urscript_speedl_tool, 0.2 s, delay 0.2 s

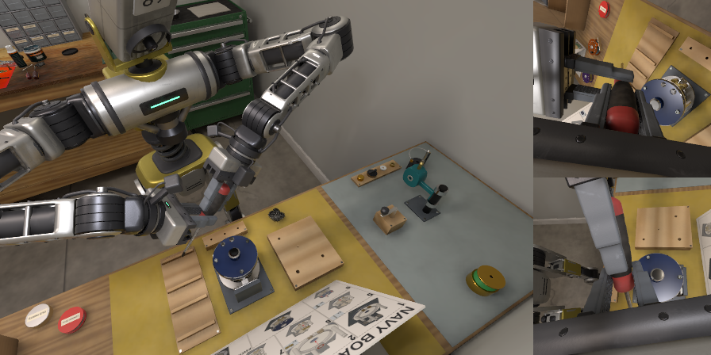R -152 464 308, 53 71 45, 64 1 -77, 27. L -136 444 322, -54 70 -46, 54 71 46, 29. Base. Camera 692, -3 75 66, 100 5 0

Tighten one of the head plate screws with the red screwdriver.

speedl(in_tool([0.000, 0.000, 0.000, 0.00, 0.01, -0.01]), a=5) # right
rq_move(128) # right
speedl(in_tool([0.000, 0.000, 0.000, 0.00, 0.00, 0.00]), a=5) # left
rq_move(255) # left
set_base([0.000, 0.000, 0.00])
